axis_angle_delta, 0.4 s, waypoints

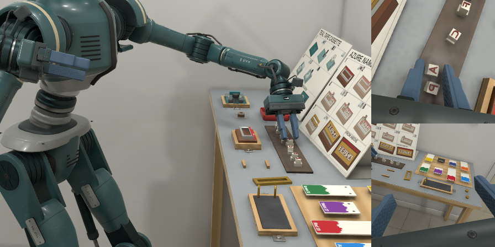R 290 -345 315, 82 52 -24, 57 -72 39, 110. L 583 287 38, 37 -50 -79, -80 -60 0, 26. Base. Camera 930 -1292 554, -38 88 -29, 91 40 3

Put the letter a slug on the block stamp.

left position: 0.1 -0.3 -0.2; rotation: -0.06 -0.72 0.69 0.1
base: 0.0 0.0 0.0
